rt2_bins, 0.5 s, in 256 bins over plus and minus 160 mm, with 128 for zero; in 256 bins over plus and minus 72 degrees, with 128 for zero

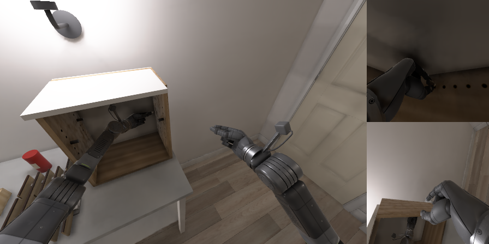R 446 -117 323, 57 82 0, 75 -51 -43, 15, tips 15 25 124, 15 69 125, 6 43 74, -10 41 66, -21 39 59. L 727 203 192, 47 -88 0, -80 -42 43, 1, tips 14 -35 124, 16 -56 125, 7 -45 63, -10 -43 56, -22 -42 51. Base. Head 0 38. Camera 79 1 641, 79 0 -62, 0 -100 0

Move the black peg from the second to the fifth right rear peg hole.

0 128 128 128 128 128 128 214 128 128 128 128 128 128 128 128 128 128 128 128 128 128 128 130 121 166 128 128 128 255 128 128 128 128 128 128 128 128 128 128 128 128 128 128 128 128 128 128 128 128
